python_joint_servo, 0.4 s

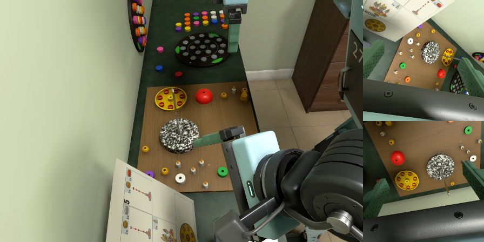R joints 115 21 -68 98 -78 113 -99, 425 -76 1190, 0 0 -100, 0 100 0, 110. L joints 107 76 -69 118 95 -67 -112, 486 306 1177, 54 -39 -74, 23 -78 58, 110. Torso joints 476. Base. Camera 498 485 1535, 8 -64 -77, -100 -3 -8
right.servo_j([2.008, 0.375, -1.190, 1.719, -1.364, 1.973, -1.728])
right.gripper.move(0.110)
left.servo_j([1.871, 1.323, -1.199, 2.062, 1.652, -1.174, -1.948])
left.gripper.move(0.110)
torso.move(0.476)
base.move(0.000, 0.000, 0.000)

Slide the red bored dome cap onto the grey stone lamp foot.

right.servo_j([2.008, 0.375, -1.190, 1.718, -1.364, 1.972, -1.729])
left.servo_j([2.107, 1.216, -1.427, 2.082, 1.599, -1.135, -2.212])
